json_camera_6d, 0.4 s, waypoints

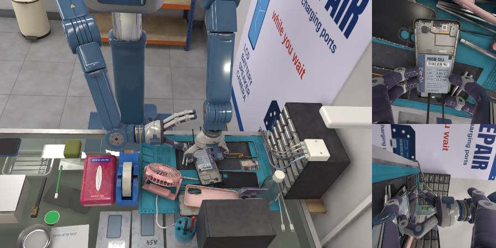R 13 26 1049, 99 -4 14, 7 -75 -66, 126, tips 0 -73 146, 12 74 147, -12 74 147. L 61 118 1077, -11 65 75, -96 13 -26, 52, tips 0 35 133, 12 -34 134, -12 -34 134. Camera 1737, 11 -66 -74
{"right": {"position": [0.013, 0.026, 1.049], "rotation": [-0.136, -0.662, 0.737, 0.066, -0.748, -0.660], "gripper": 0.126, "thumb": [0.000, -0.073, 0.146], "index": [0.012, 0.074, 0.147], "middle": [-0.012, 0.074, 0.147]}, "left": {"position": [0.061, 0.118, 1.077], "rotation": [0.263, 0.745, -0.613, -0.958, 0.127, -0.257], "gripper": 0.052, "thumb": [0.000, 0.035, 0.133], "index": [0.012, -0.034, 0.134], "middle": [-0.012, -0.034, 0.134]}}

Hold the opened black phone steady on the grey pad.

{"right": {"position": [0.012, 0.028, 1.050], "rotation": [-0.135, -0.664, 0.736, 0.071, -0.747, -0.661], "gripper": 0.126, "thumb": [0.000, -0.083, 0.141], "index": [0.012, 0.074, 0.147], "middle": [-0.012, 0.074, 0.147]}, "left": {"position": [0.062, 0.116, 1.073], "rotation": [0.263, 0.746, -0.612, -0.958, 0.127, -0.257], "gripper": 0.054, "thumb": [0.000, 0.036, 0.135], "index": [0.012, -0.036, 0.137], "middle": [-0.012, -0.036, 0.137]}}
